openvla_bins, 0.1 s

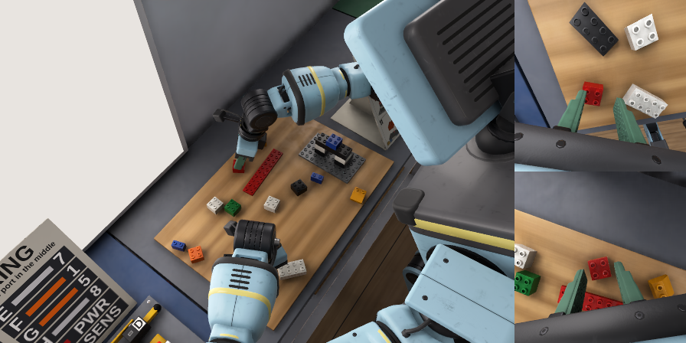R -48 -37 1181, -25 51 82, 9 -83 54, 41. L 10 242 990, 7 55 83, 89 -42 21, 41. Base. Camera 1741, -6 -55 -83

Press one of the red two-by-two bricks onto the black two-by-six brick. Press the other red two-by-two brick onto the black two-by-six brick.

128 128 128 128 128 128 94 127 131 127 127 126 126 94 128 128 128
